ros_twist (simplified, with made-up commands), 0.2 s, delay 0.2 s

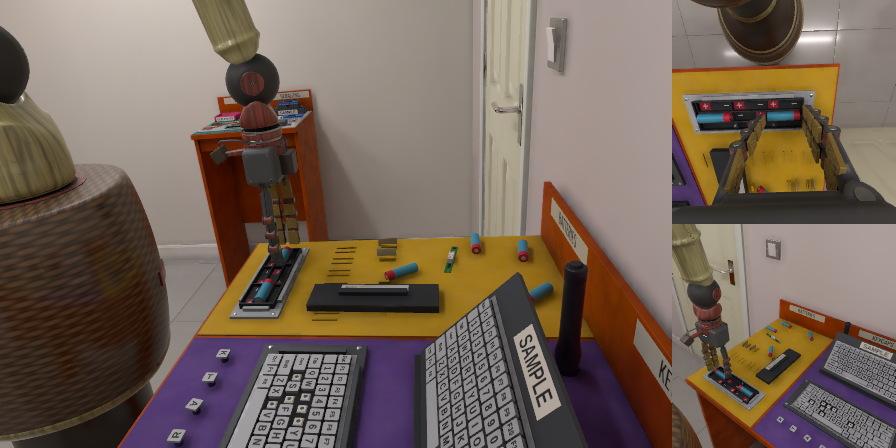R 415 -42 43, 1 0 -100, 39 92 0, 61. Camera 346 -828 394, 20 90 -39, 96 -25 -11

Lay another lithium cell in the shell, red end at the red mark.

twist: {linear: {x: 0.206, y: -0.055, z: 0.041}, angular: {x: 0.00, y: 0.00, z: -0.03}}
gripper: {position: 0.065}
